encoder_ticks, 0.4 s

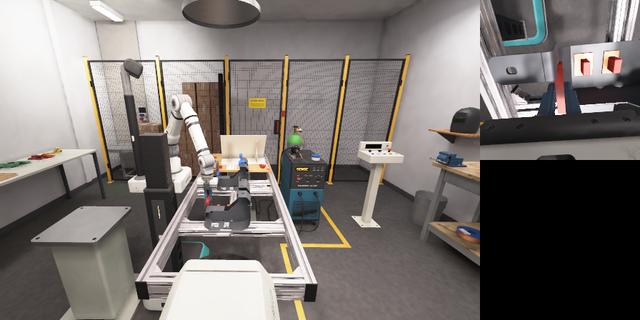R joints 135 32 116 0 31 44, -275 -332 89, -1 0 -100, 2 -100 0, 13. Torso joints 605. Base. Camera -1298 -544 638, 95 3 -30, 3 -100 0
3585,2415,3373,2043,2400,2552,13,605,0,0,2048

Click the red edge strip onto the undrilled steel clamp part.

3587,2429,3372,2043,2386,2551,0,605,0,0,2048
